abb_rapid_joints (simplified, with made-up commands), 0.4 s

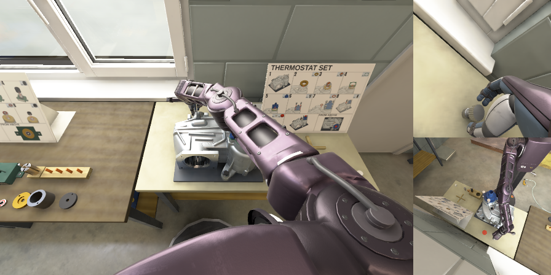R joints 73 7 -113 28 71 -55 67, 649 -162 749, -19 -5 -98, 85 -51 -14, 37, tips 13 14 104, 20 64 105, 5 64 105, -8 34 56, -18 33 50. Torso joints 642. Base. Head -20 57. Camera 118 -26 1350, 52 -19 -84, -34 -94 0
MoveAbsJ [72.9,7.1,-113.1,28.4,70.5,-54.8,67.0], v10, fine, tool0;
g_MoveTo 37.2;
Set_thumb [12.7,14.3,104.4];
Set_index [20.1,64.2,105.3];
Set_middle [5.3,64.0,105.2];
Set_ring [-8.1,34.0,55.6];
Set_little [-17.9,32.8,49.8];
Set_torso [641.8];
Set_base [0.0,0.0,0.0];
Set_head [-20.1,56.6];

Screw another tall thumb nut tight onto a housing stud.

MoveAbsJ [73.0,7.1,-113.1,28.4,70.5,-54.8,67.1], v10, fine, tool0;
g_MoveTo 21.2;
Set_thumb [12.7,25.2,103.5];
Set_index [19.2,56.9,104.5];
Set_middle [5.4,56.7,104.4];
Set_ring [-8.1,34.0,54.6];
Set_little [-17.8,32.9,49.8];
Set_base [-0.1,-0.1,0.0];
